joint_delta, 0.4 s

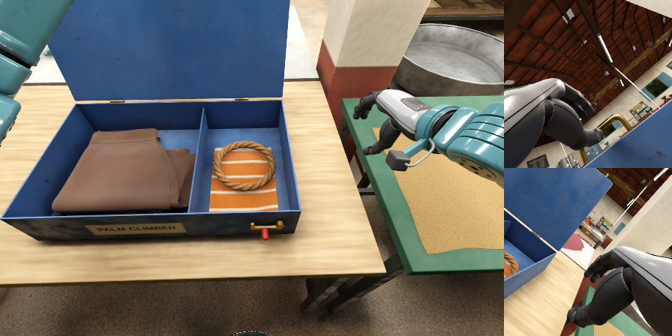R joints 39 57 -34 136 27 -71 56, 498 -220 212, 36 13 -92, 93 8 37, 60, tips 15 9 124, 21 84 125, 4 84 125. L joints 88 21 -49 65 -8 -36 58, 799 204 507, 91 2 -41, -41 -1 -91, 25, tips 15 -27 124, 21 -67 125, 4 -67 125. Torso joints 299. Base. Head 0 52. Camera 146 0 547, 61 0 -79, 0 -100 0

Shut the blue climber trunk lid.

R500500500500500500500501t500500500m500500500 L500494502486492510504499t500501500i500500500m500500500 B500500500
